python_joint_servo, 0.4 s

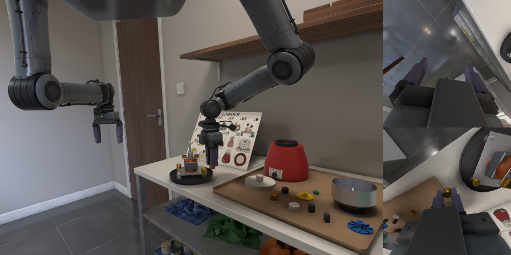R joints 1 33 -37 96 -64 -60 -14, 287 -206 103, 0 0 -100, 90 44 0, 22. L joints -8 2 -6 104 14 -96 -16, 381 234 189, 0 0 -100, -15 -99 0, 94. Torso joints 711. Base. Camera -559 -178 365, 99 5 -14, 5 -100 -5
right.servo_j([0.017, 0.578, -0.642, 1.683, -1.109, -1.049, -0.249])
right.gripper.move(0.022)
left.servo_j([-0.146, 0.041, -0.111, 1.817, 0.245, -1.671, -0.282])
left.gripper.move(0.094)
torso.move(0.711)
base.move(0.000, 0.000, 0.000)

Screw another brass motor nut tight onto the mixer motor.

right.servo_j([0.284, 0.482, -0.898, 1.583, -1.244, -1.021, -0.803])
right.gripper.move(0.016)
left.servo_j([-0.146, 0.040, -0.110, 1.817, 0.245, -1.672, -0.283])
